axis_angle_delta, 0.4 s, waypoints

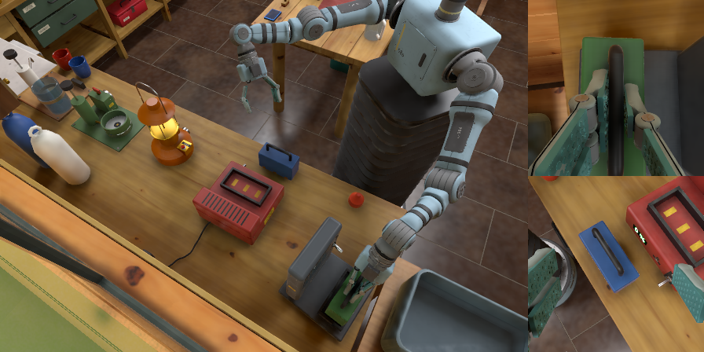R 560 -103 1181, -6 61 -79, 100 9 -1, 96. L 546 536 1051, 49 23 -84, 50 -86 6, 11. Camera 813 642 2008, -16 -49 -85, -93 36 -4

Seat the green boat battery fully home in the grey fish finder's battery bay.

right position: -0.1 -0.2 0.0; rotation: 0.63 -0.77 -0.02 0.1
left position: 0.1 -0.7 0.2; rotation: -0.76 -0.60 -0.24 1.4; gripper: 0.0
